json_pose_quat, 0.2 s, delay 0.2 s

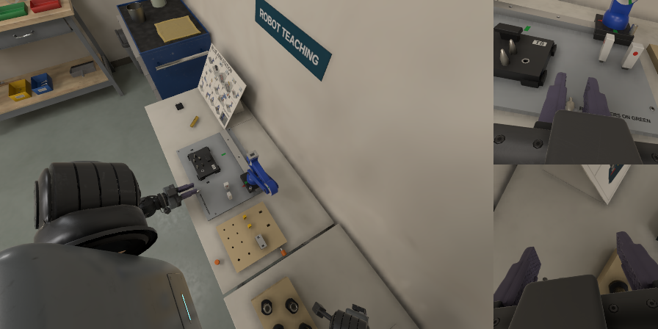R 395 -228 974, 33 -38 -86, -77 -64 0, 94. L 136 483 823, 96 5 -27, 5 -100 -1, 24. Base. Head 61 61. Camera 191 57 1692, 23 42 -88, 88 -48 0
{"right": {"position": [0.395, -0.228, 0.974], "rotation": [0.108, 0.874, -0.409, 0.237], "gripper": 0.094}, "left": {"position": [0.136, 0.483, 0.823], "rotation": [0.018, -0.797, -0.018, -0.604], "gripper": 0.024}, "base": [0.000, 0.000, 0.000], "head": [1.069, 1.070]}

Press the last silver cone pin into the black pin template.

{"left": {"position": [0.133, 0.482, 0.820], "rotation": [0.016, -0.725, -0.021, -0.688]}, "head": [1.067, 1.070]}
